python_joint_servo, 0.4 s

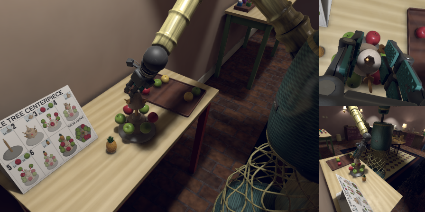R joints 132 9 45 106 95 63 117, 764 4 239, 44 -29 -85, -54 -84 1, 37. Torso joints 633. Camera 514 808 866, 13 -75 -65, -98 -20 3
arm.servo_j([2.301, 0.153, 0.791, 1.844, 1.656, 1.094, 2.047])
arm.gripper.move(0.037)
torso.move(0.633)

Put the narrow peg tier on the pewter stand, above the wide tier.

arm.servo_j([2.283, 0.144, 0.781, 1.848, 1.635, 1.081, 2.071])
arm.gripper.move(0.030)
